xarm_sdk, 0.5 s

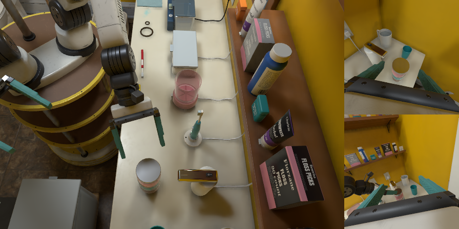R 552 -201 449, 91 32 -25, 33 -94 -2, 110. L 709 -17 266, 64 -30 -71, -43 -90 0, 110. Camera 917 -149 939, -30 36 -88, 70 71 5
right.set_servo_cartesian([551.5, -201.4, 449.3, -175.6, -75.3, 14.8])
right.set_gripper_position(850)
left.set_servo_cartesian([709.1, -17.1, 265.5, -179.7, -44.9, -25.7])
left.set_gripper_position(850)

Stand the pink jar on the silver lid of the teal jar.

right.set_servo_cartesian([551.6, -201.4, 449.2, -175.7, -75.3, 14.9])
left.set_servo_cartesian([708.2, -16.7, 268.2, -179.9, -44.9, -25.7])
